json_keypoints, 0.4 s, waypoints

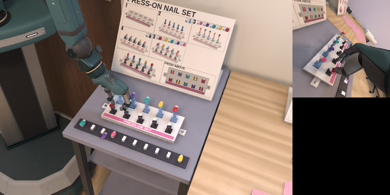R 441 273 54, -1 0 -100, 83 55 0, 23, tips 15 29 124, 24 67 126, 7 67 125. Base. Camera 1100 -26 828, -59 37 -72, 51 86 2
{"arm": {"points": [441.4, 272.7, 173.6, 422.7, 260.8, 53.7, 458.9, 284.7, 53.5], "thumb": [14.9, 28.8, 124.1], "index": [23.6, 67.1, 125.6], "middle": [6.7, 67.4, 125.3]}, "base": [0.0, 0.0, 0.000]}

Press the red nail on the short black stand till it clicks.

{"arm": {"points": [478.5, 285.1, 185.7, 456.6, 271.3, 65.8, 499.6, 298.7, 65.6], "thumb": [14.7, 23.7, 124.9], "index": [23.6, 68.6, 125.7], "middle": [6.7, 68.9, 125.3]}}
